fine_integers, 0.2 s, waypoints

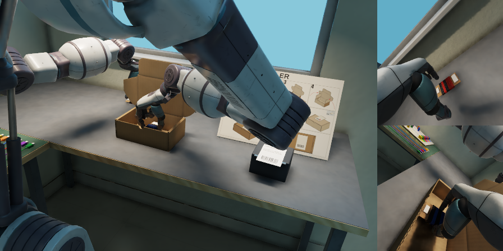R 604 30 47, 13 1 -99, 9 100 2, 33, tips 21 20 153, 22 90 155, 9 56 79. L 855 232 81, 1 15 -99, -100 -1 -1, 65, tips 21 0 153, 21 -116 155, 9 -55 93. Base. Camera -349 -413 575, 86 26 -44, 31 -95 5
60433,3003,4689,1349,30100,197,3300,2092,1992,15313,2206,9042,15485,881,5621,7869,85521,23239,8118,-21555,21243,1550,6548,2105,35,15329,2141,-11648,15478,891,-5458,9278,0,0,0

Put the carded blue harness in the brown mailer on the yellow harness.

60420,3009,3475,1365,30066,191,1812,2225,3810,15057,2445,7227,15143,883,5630,7871,85489,23277,8016,-21564,21251,1554,6544,2111,28,15331,2144,-11666,15476,892,-5459,9289,-1,8,1
